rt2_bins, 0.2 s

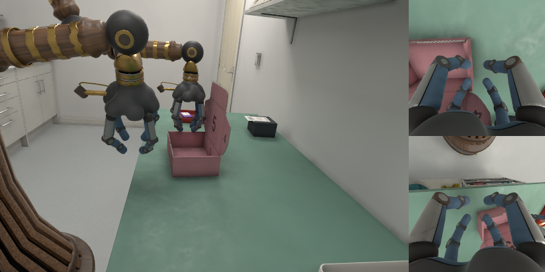R 501 -177 1000, 0 31 -95, 69 69 22, 51, tips 0 -35 179, 35 0 179, 0 35 179, -35 0 179. L 666 127 946, -1 -3 -100, -74 68 -2, 47, tips 0 35 179, 35 3 177, -1 -32 177, -35 0 179. Base. Camera 586 -800 1266, 15 92 -36, 99 -13 9

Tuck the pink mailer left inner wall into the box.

0 128 128 128 128 128 128 188 128 128 128 128 128 128 128 128 128 128 128 128 128 128 130 128 128 127 186 128 128 128 128 127 128 128 127 129 128 128 128 128 128 128
